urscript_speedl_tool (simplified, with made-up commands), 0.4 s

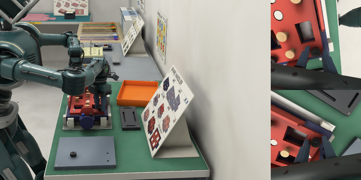R -150 689 1653, 1 100 -1, 72 -1 -69, 32. L -291 688 1869, 0 100 0, -93 0 35, 32. Base. Camera 763, 1 34 94, 100 -2 0

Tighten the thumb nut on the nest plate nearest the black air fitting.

right: speedl(in_tool([0.000, 0.000, 0.000, 0.00, 0.00, -0.03]), a=5)
right: rq_move(254)
left: speedl(in_tool([0.000, 0.000, -0.001, 0.00, 0.00, -0.01]), a=5)
left: rq_move(254)
set_base([0.000, 0.000, 0.000])
